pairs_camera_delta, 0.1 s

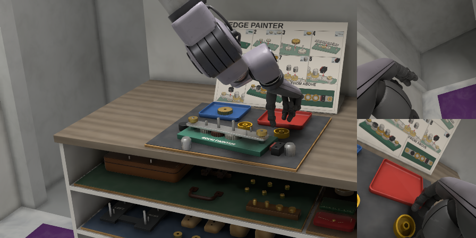R 289 1 1439, 6 93 36, 73 -28 62, 45, tips 15 16 124, 23 77 125, 5 77 125, -11 40 64, -27 38 58. L -691 -212 1708, 7 93 36, -11 36 -92, 96, tips 15 12 123, 26 -105 124, 5 -106 125, -16 -106 122, -40 -102 103. Base. Camera 599, -7 -93 -36

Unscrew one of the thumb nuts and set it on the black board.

R: position x=-13 y=-12 z=-20 rotation rx=+1.7 ry=+23.3 rz=+9.0 grip=-1 thumb thumb_x=+0 thumb_y=+0 thumb_z=+0 index index_x=+0 index_y=+0 index_z=+0 middle middle_x=+0 middle_y=+0 middle_z=+0 ring ring_x=+0 ring_y=+0 ring_z=+2 little little_x=+0 little_y=+0 little_z=+0 | L: position x=+0 y=+0 z=+0 | base forward=+0 left=+0 turn_left=+0.0
